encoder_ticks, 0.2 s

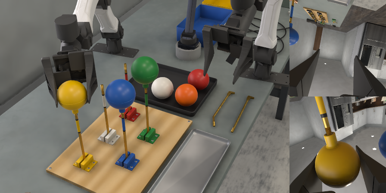R joints 15 37 71 -18 75 1, 697 -86 252, 87 49 0, -49 87 1, 75. L joints 9 -6 101 19 91 1, 501 232 268, 91 -13 -40, 14 99 -1, 75. Camera 1339 393 842, -73 -32 -60, -37 93 -4
2217,2474,2851,1841,2903,2054,75,2149,1975,3201,2259,3079,2060,75

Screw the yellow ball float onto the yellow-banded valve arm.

2206,2399,2970,1799,2893,2054,74,2149,1975,3201,2259,3079,2060,75
